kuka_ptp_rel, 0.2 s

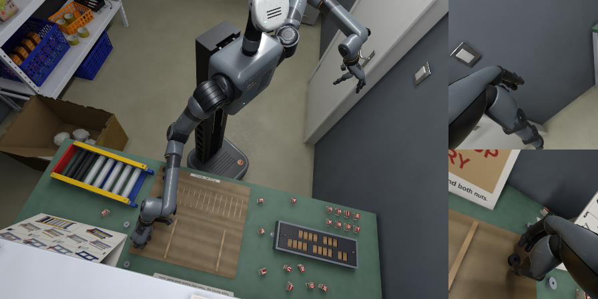R joints -21 18 46 95 7 -62 36, 194 -729 59, 0 0 -100, 19 -98 0, 32, tips 17 23 124, 26 71 125, 6 71 125, -13 40 66. L joints 89 138 -98 128 -101 51 -139, 399 442 324, 0 0 -100, -90 -43 0, 96, tips 17 13 122, 29 -106 123, 6 -107 125, -18 -107 121. Torso joints 799. Base. Camera 426 -621 1178, -23 37 -90, 72 68 9

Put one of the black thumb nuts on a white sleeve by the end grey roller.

R: PTP_REL {A1 0.22, A2 -0.20, A3 -0.19, A4 -1.48, A5 -0.30, A6 1.48, A7 -0.01}
R: GRIP(32.2)
